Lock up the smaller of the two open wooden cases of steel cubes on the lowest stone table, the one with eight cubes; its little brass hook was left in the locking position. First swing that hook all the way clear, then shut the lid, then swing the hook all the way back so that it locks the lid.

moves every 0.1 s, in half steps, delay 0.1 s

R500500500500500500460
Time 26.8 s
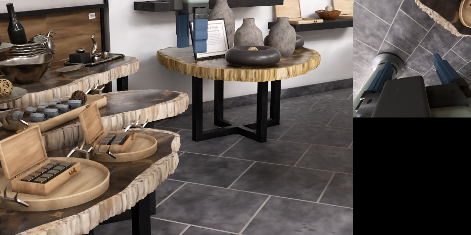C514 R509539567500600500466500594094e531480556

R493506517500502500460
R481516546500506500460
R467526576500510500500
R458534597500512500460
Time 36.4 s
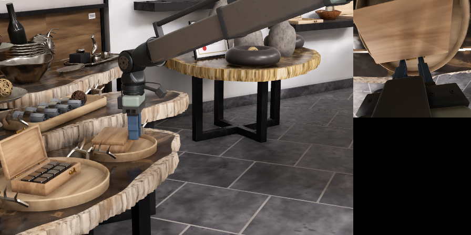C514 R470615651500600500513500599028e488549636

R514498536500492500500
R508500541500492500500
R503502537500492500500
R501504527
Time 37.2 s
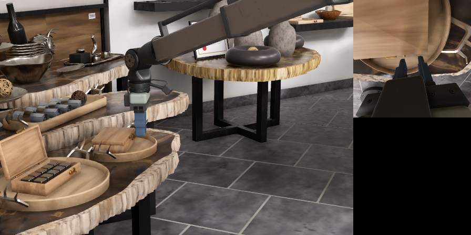C514 R472615661500600500506500600028e489549645

hold
R500502500500498500486
R497512504500492500500
R495522507500488500500
R495520507
R496512505500496500500
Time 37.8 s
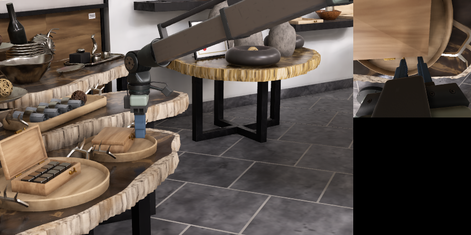C514 R471618662500600500500500600016e488553647

R498506501
hold
R500498500500500500492
hold
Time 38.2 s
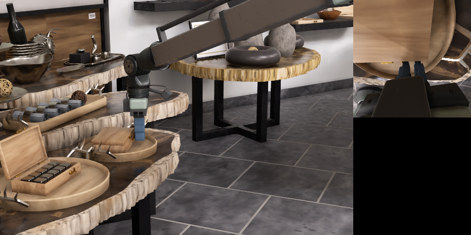C514 R471620662500600500499500600010e488553647

R500500500
hold
R500500500
R499494498
R499488498
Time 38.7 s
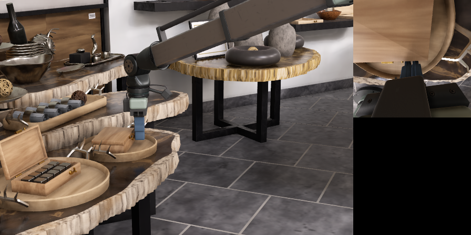C514 R471619663500600500499500600005e488553647

R498484496
R498484492
R499486489
R498488488
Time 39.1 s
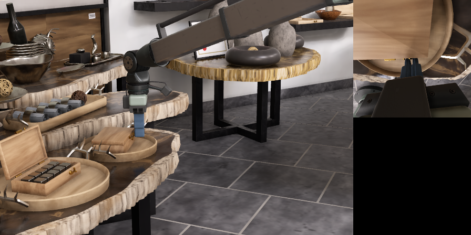C514 R471616661500600500499500600005e488550645

R498492488
R498496492500500500517
R500500496
hold
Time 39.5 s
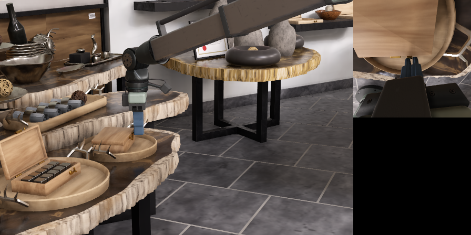C514 R471615659500600500499500600005e488549643

hold
hold
hold
R500500500
hold
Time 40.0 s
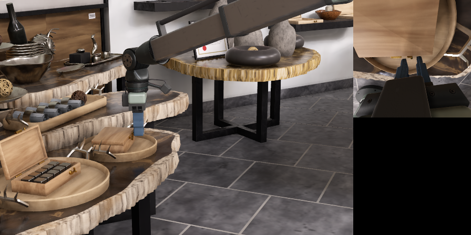C514 R471615659500600500499500600022e488549643

hold
R517488498500500500518
R536470495500500500540
R543442491500502500540
R537420489500502500540
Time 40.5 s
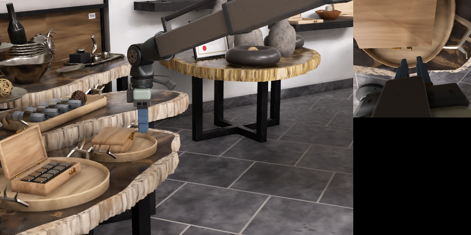C514 R477608658500600500499500600030e494542642

R527420491500500500540
R517436493
R508466498
hold
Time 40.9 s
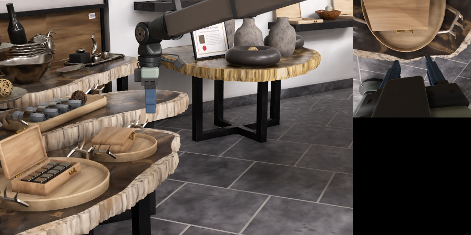C514 R481595657500600500499500600066e498530640

R500500500
hold
hold
hold
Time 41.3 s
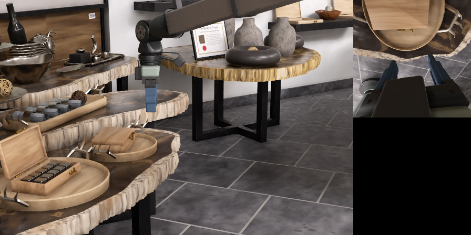C514 R481594657500600500499500600070e498530640

hold
hold
hold
hold
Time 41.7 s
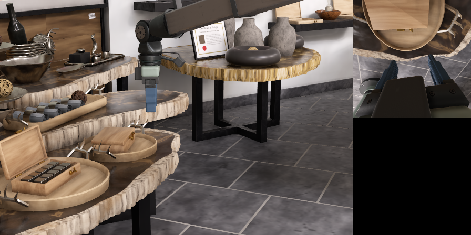C514 R481594657500600500499500600070e498530640

done
